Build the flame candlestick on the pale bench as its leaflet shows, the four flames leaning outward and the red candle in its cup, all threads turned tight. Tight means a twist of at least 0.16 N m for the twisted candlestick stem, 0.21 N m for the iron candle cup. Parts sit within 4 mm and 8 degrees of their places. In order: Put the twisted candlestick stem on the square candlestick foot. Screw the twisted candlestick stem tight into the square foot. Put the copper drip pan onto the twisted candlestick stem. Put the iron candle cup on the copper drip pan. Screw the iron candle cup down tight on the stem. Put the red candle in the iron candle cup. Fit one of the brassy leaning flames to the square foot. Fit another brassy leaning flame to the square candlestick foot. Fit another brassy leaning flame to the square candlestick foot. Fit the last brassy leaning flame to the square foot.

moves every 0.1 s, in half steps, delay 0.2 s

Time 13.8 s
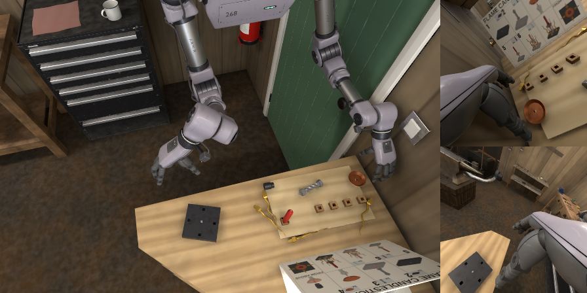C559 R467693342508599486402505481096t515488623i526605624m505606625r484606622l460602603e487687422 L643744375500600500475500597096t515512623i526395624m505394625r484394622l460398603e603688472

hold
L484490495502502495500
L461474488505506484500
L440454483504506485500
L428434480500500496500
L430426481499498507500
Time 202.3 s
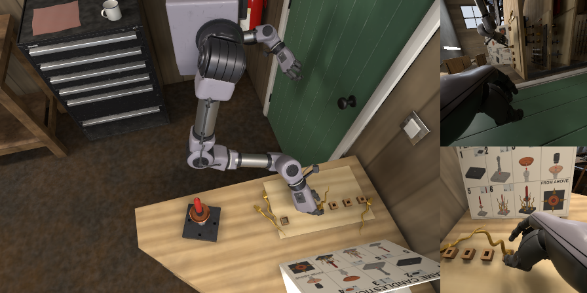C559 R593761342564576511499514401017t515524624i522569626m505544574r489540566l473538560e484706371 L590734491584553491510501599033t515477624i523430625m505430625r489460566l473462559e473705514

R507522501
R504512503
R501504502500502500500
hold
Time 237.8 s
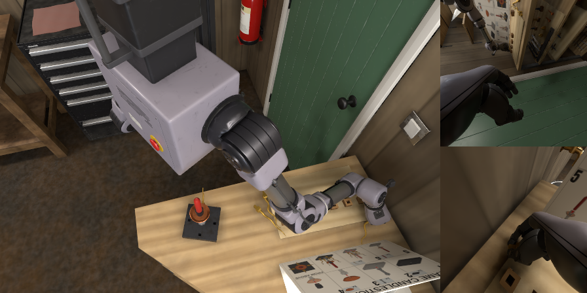C559 R650771342520586546546533418000t514538624i521556625m505544564r488542556l473539553e554699315 L517734463570553547444501583033t515477624i523430625m505430625r489460566l473462559e413705406

hold
Rt501500500i500501500
Ri500501500
Rt500495500i500505500m500500501r500500501
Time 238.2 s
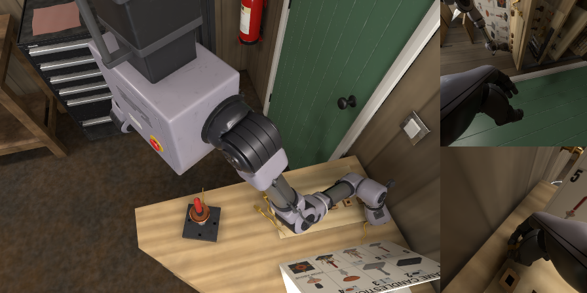C559 R650771342520586546546533418000t513536624i521558625m505544565r488542557l473538554e554699315 L517734463570553547444501583033t515477624i523430625m505430625r489460566l473462559e413705406

Rt501489500i501511500m500499504r500499504l500500503
Rt501488500m500500506r500499505l500500504
Rt501493500m500500506r500499506l500500504
Rm500500504l500500503
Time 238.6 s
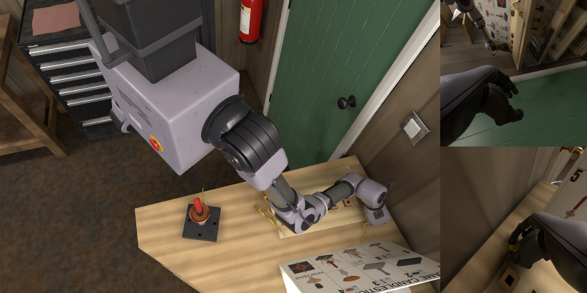C559 R650771342520586546546533418014t514526624i522567625m505543569r489541561l473538556e554699315 L517734463570553547444501583033t515477624i523430625m505430625r489460566l473462559e413705406

Rm500500503r500500503
Rr500500502
hold
R499484498499500498500
R499456494499496494500
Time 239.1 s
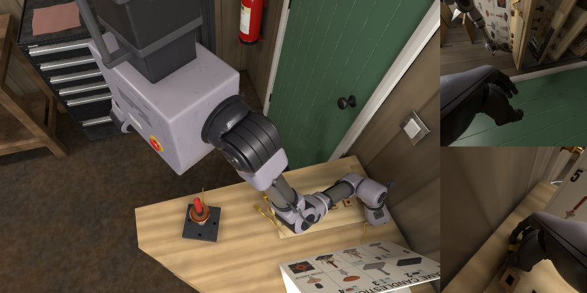C559 R650771342520586546546534418018t514524624i522569625m505544574r489540566l473538559e554699315 L517734463570553547444501583033t515477624i523430625m505430625r489460566l473462559e413705406

R496440482500490487500
R486444467499482476500
R477456462499476471500
R474470466499474476500
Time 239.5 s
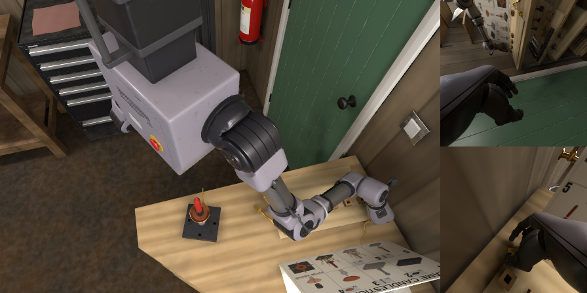C559 R650761339524585547553529420018t514524624i522569625m505544574r489540566l473538559e548699302 L517734463570553547444501583033t515477624i523430625m505430625r489460566l473462559e413705406

R484490481500480482500
R496520497
R501530506
R501516506
